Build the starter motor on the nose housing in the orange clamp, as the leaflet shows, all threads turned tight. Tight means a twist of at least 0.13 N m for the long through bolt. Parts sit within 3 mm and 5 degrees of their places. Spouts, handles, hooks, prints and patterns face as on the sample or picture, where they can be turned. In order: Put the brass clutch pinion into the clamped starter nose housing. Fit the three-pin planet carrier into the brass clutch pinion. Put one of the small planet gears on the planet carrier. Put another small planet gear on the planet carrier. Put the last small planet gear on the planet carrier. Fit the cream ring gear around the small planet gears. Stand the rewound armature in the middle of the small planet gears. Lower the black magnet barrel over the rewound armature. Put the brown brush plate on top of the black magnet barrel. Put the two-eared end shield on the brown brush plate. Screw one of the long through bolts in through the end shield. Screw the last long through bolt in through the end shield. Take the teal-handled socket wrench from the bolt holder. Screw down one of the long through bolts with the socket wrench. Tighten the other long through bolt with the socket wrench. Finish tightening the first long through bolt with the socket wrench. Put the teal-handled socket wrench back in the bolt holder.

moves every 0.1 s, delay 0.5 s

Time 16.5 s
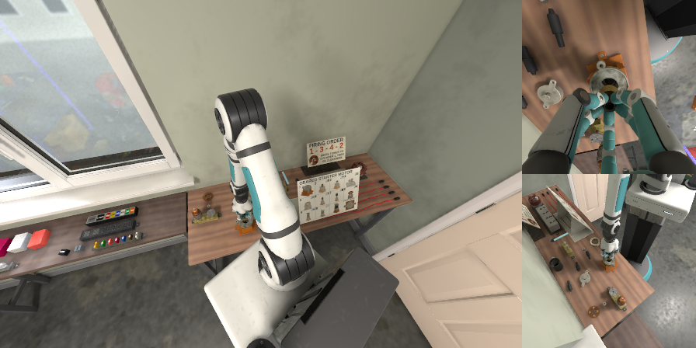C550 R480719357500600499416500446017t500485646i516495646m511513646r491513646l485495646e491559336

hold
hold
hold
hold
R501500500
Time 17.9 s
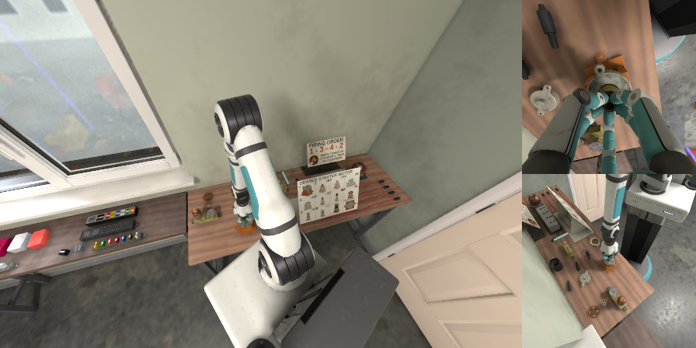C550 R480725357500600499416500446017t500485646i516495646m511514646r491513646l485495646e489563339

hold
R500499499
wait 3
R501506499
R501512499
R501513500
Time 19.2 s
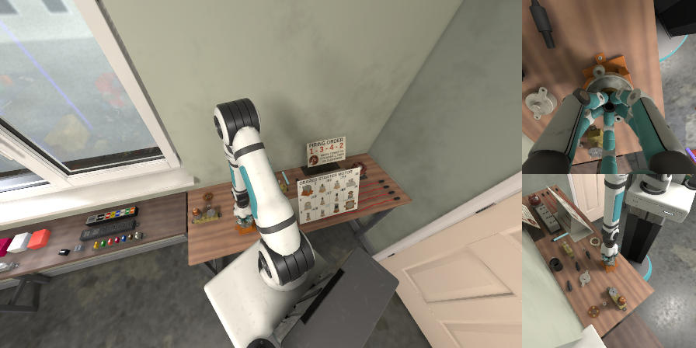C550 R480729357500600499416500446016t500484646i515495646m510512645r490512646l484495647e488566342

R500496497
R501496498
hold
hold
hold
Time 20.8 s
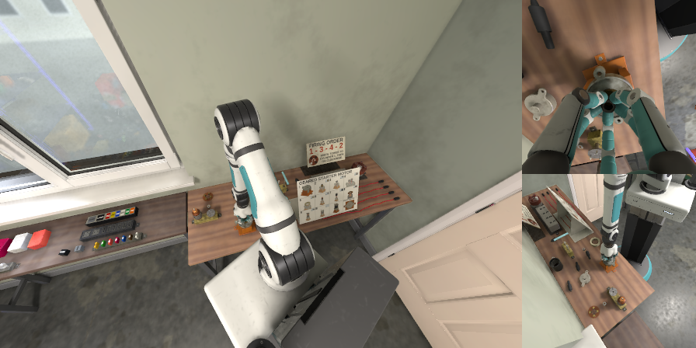C550 R480730357500600499416499446015t500483647i515494646m510511645r490510645l484493646e487567343

hold
Ri478507486m486482486
hold
hold
hold
hold
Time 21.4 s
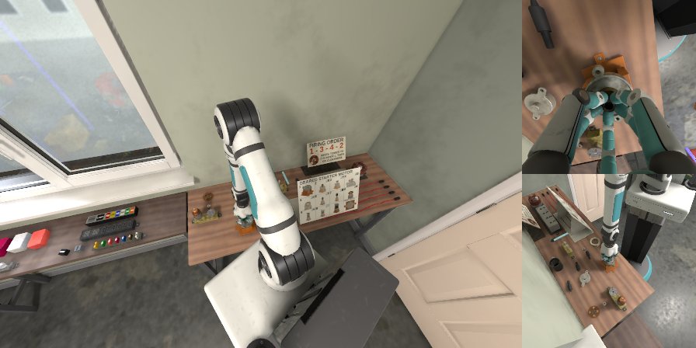C550 R480728356500600499416499446016t500483646i516495646m510512646r490511646l485494646e488565341

hold
R501506499i478506486m486481485r514483486
R501512498
R500511497i479507486m487484487r513484487
hold
R500509497
hold
R500508497
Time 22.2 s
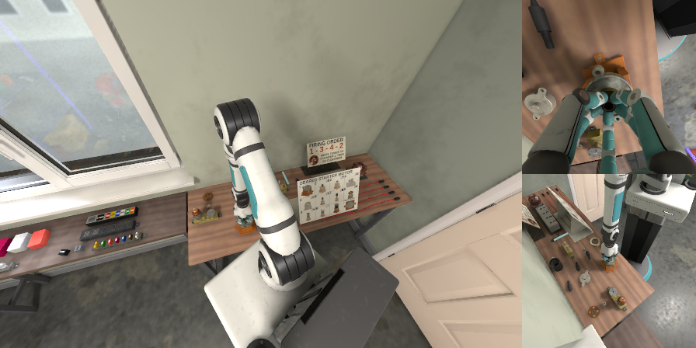C550 R480730357500600499416500446015t500483647i515495646m510511645r490510645l484493646e488567342

R500502497
R500496497
R500496497
hold
Rm487482487
hold
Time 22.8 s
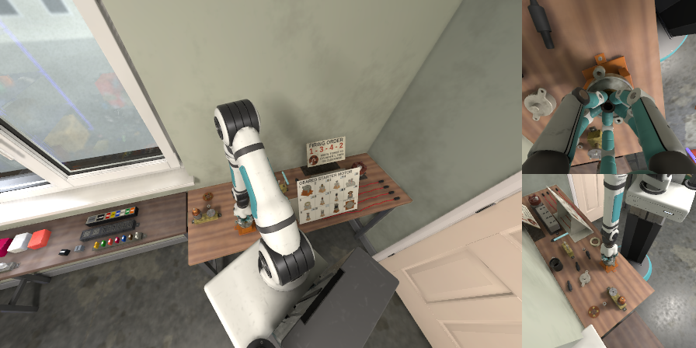C550 R480730357500600499416499446015t500482647i515494645m510511644r490510645l484493646e487566342

Ri479506487m487482486r515484486
hold
hold
hold
R501506498
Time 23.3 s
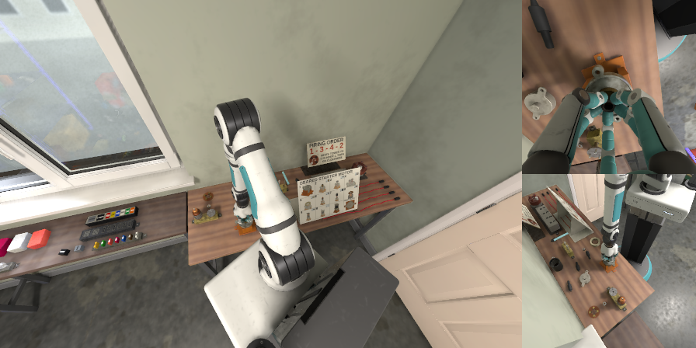C550 R480729356500600499416500446016t500483647i516496646m510512646r489511646l484493646e488565341

R501512498t500516491i478506486m486481485r514483486
R501511497t500517490i479507487m487484487r514485487
R500509496
hold
hold
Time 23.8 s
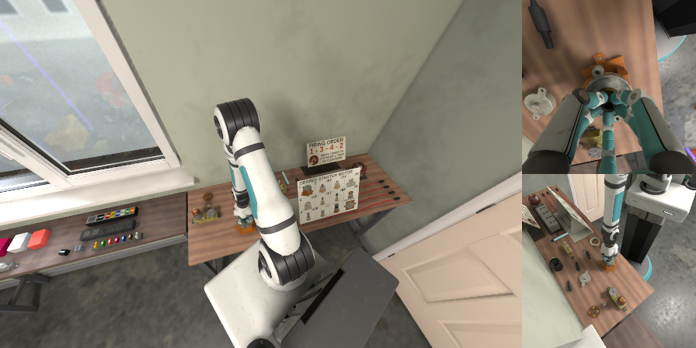C550 R480729356500600499416500446016t500483647i516495646m510512646r490511645l484493646e488566341

R500500497
R501493497
R501493498
hold
Rt500516491i478506486m486482486r514483487
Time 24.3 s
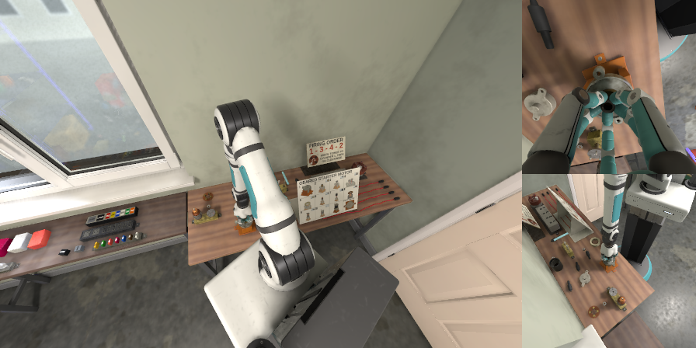C550 R480730357500600499416499446015t500482647i515495645m509511644r490510645l484492646e487567342

hold
hold
hold
hold
hold
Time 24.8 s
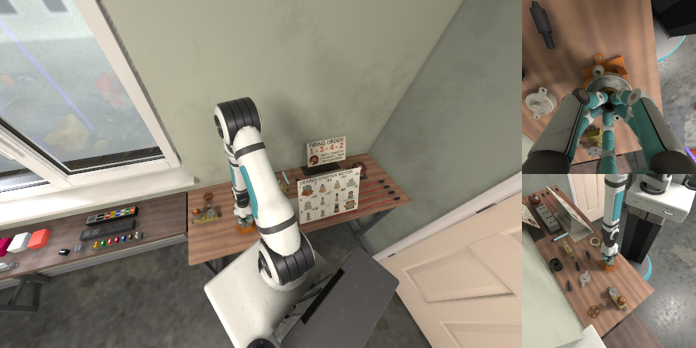C550 R480728356500600499416499446016t500483646i516496646m510512646r490511645l484493646e489565341

R501499499501500499500
R501499498502500498500
R500499499502500497500m486481484r515483485
R499499499502500498500
R500500499
R501502499
R501504500
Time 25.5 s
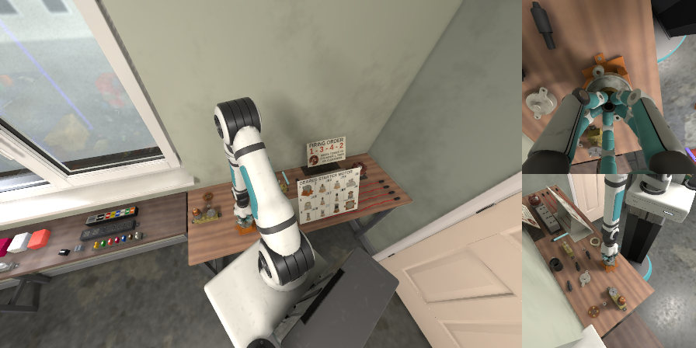C550 R480728356501600500416501446016t500483646i516496646m509512646r489511646l484493646e488565340

R501505500
R501505499t500515492m486481485l520509487
R500505499
R500505499
R501504499
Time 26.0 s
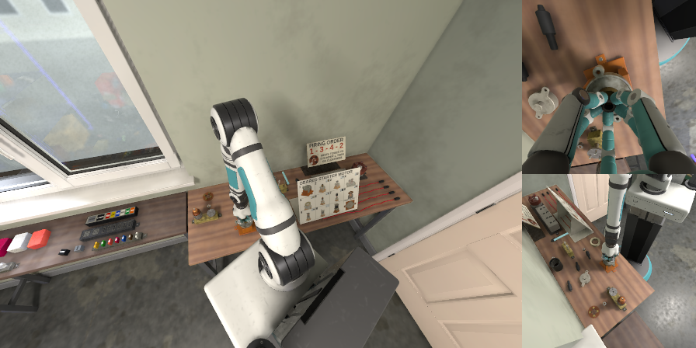C550 R480728356503600502416504446016t500483646i516496646m510512646r490511646l484493646e486566340

R501503498
hold
hold
R501498499t500513493i481505488m488483487r513485488l517508489
R502499500t500506497i492502495m495493495r506493495l508503496
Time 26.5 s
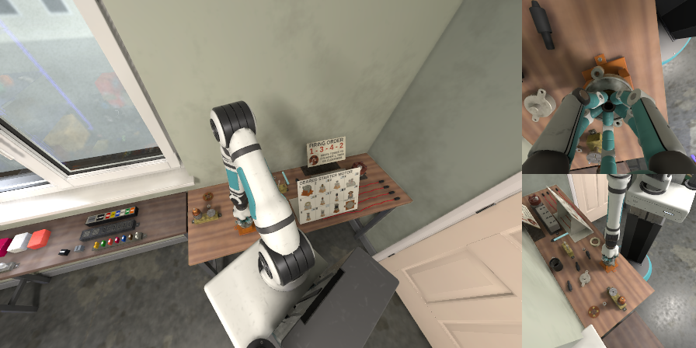C550 R480732356503600502416504446016t500483647i516496646m510512646r490511646l484493646e485568342

Rt500499500i500500501m500501500r500500501l500500501
Ri501500500r500501500l499500500
Rt500499500m500500499r500500499
R501499499i500500499m500500499r500500499l499500499
R501498499t500498499i501499499m501501499r499501499l498499499
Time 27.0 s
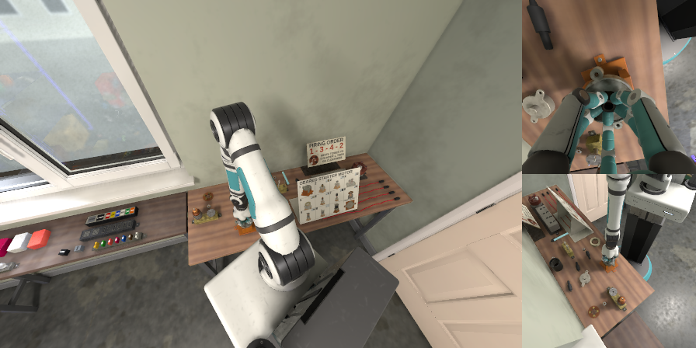C550 R480732356503600502416504446016t500483647i516496646m510512646r490511646l484493646e485569342

R501496499t500494500i505498500m503505500r497505500l494498500
R501493499r497506500l495499500
R501492499t500496500
R501494499t500499500i502499500r499503501
Rl499501500
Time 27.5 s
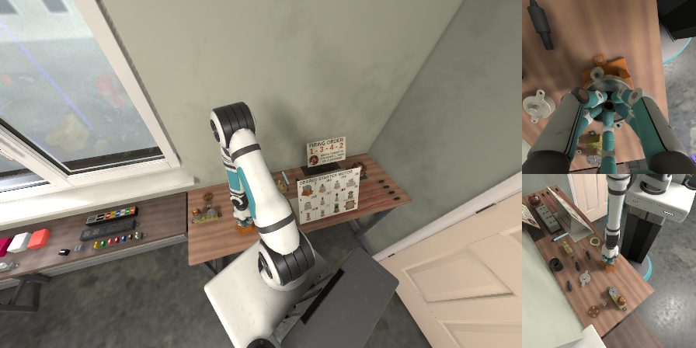C550 R480732356503600502416504446021t500481647i518495647m511514646r488513646l482493647e485568342

Rm500501501l500501500
hold
R500499500t500498500i502499500m501502500r499502500l498500500
R497493501500502500500t500495500i505498500m503504500r497505500l495498500
R492487502500504501500t500492500i508497500m505507500r495507500l492497500
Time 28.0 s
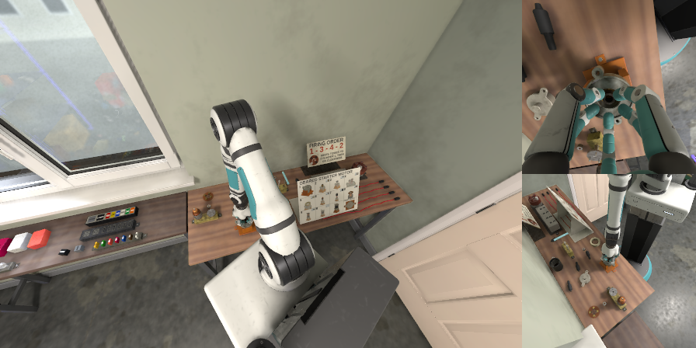C550 R480729356503600502416504446032t500476647i523493646m514519646r486519646l477492646e486566340

R482488504500505501500t500490500i510496500m507509500r494509500l490497500
R471492507500505501500t500492500i509497500r495507500l492497500
R460497511499505501500
R453500513499506501500l497499500
R449502513500506501500
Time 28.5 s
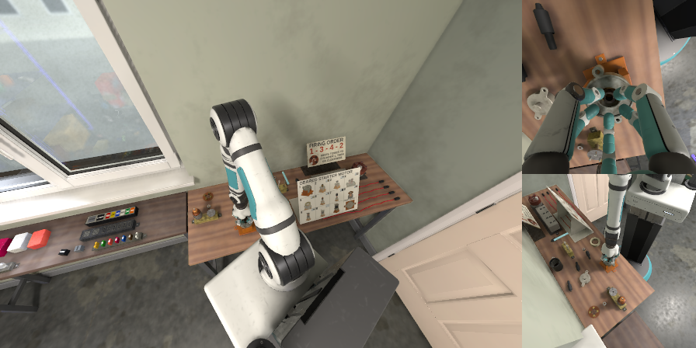C550 R479727357503600502415504448038t500473647i525492646m516521646r484522647l475492646e486564338

R448503513500506501500
R448503513500506501500
R451503513500506501500
R457504512500506502500
R465506510500505502500
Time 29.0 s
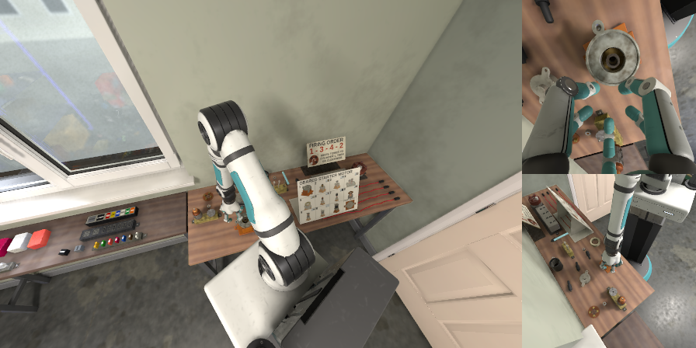C550 R459725362502600501410502457057t500463647i535489646m522529646r478530647l465488646e476567335

R477508507499505501500
R487509504499504501500
R495506502
R500502500501501501500
hold
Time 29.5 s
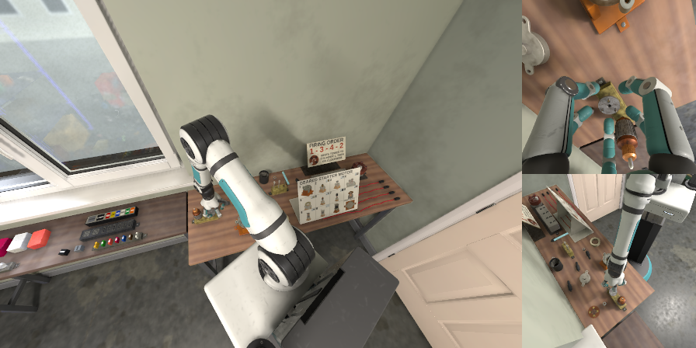C550 R433728368501600501406501467058t500463647i535488646m522529646r478530647l465488646e466576334

hold
hold
hold
hold
R502509500
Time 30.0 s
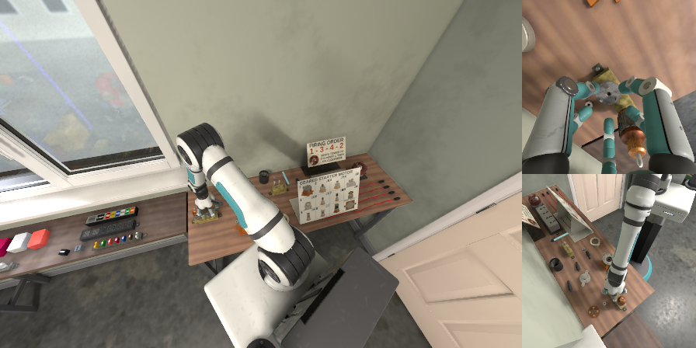C550 R428731370500600500404500472058t500463647i535488646m522529646r478530647l465488646e464579334

R502518501
R501520501
R501516500
R502509499
R501502500
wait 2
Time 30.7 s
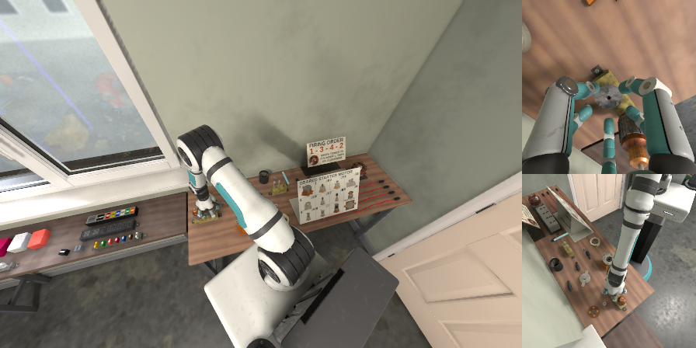C550 R428736370500600500404500472058t500463647i535488646m522529646r478530647l465488646e462584336

Rt500502500i499500500m499499500r501498500l501501500
Rt500506500i496501500m497496500r503496500l505502500
Ri492503500m495493500r505493500l508503500
Rt500506500i490503500m497496500r503496500l506502500
Rt500503500i496502500m497496500r503496500l505501500
Rt500502499i499500499m498498499r502498499l502500499
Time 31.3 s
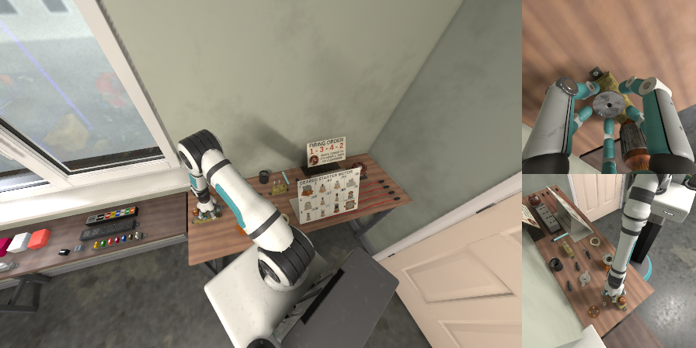C550 R428740370500600500404500472057t500464647i535488646m522529646r478530647l465488646e461586337

Rt500508497i492503496m493491496r507491496l510503496
Rt500514493i483505491m488484491r512484490l518506491
Rt500518492i478507489m485480488r515480488l522508489
hold
Rt500516493l520507490
Rr515482489
